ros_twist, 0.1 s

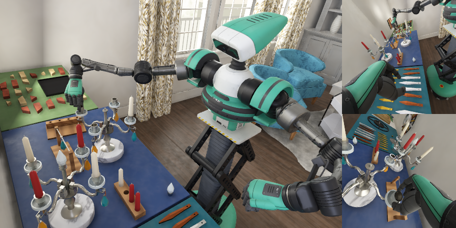R 576 -447 265, -4 2 -100, 54 84 0, 20, tips 15 23 125, 15 71 126, 6 43 74, -10 40 66, -21 39 60. L 399 422 347, -23 -17 -96, -40 91 -6, 14, tips 16 -26 124, 15 -67 125, 6 -43 74, -10 -40 66, -21 -39 59. Base. Camera 897 590 891, -56 -64 -52, -78 62 9

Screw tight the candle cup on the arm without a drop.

right_twist: {linear: {x: 0.000, y: 0.000, z: 0.000}, angular: {x: 0.03, y: -0.05, z: -0.11}}
right_gripper: {position: 0.000}
right_thumb: {thumb_x: 0.000, thumb_y: 0.015, thumb_z: 0.000}
right_index: {index_x: 0.000, index_y: -0.016, index_z: 0.000}
right_middle: {middle_x: 0.000, middle_y: 0.000, middle_z: 0.000}
right_ring: {ring_x: 0.000, ring_y: 0.000, ring_z: 0.000}
right_little: {little_x: 0.000, little_y: 0.000, little_z: 0.000}
left_twist: {linear: {x: 0.000, y: 0.000, z: 0.000}, angular: {x: 0.00, y: 0.00, z: 0.00}}
left_gripper: {position: 0.013}
left_thumb: {thumb_x: 0.000, thumb_y: 0.000, thumb_z: 0.000}
left_index: {index_x: 0.000, index_y: 0.000, index_z: 0.000}
left_middle: {middle_x: 0.000, middle_y: 0.000, middle_z: 0.000}
left_ring: {ring_x: 0.000, ring_y: 0.000, ring_z: 0.000}
left_little: {little_x: 0.000, little_y: 0.000, little_z: 0.000}
cmd_vel: {linear: {x: 0.000, y: 0.000}, angular: {z: 0.00}}
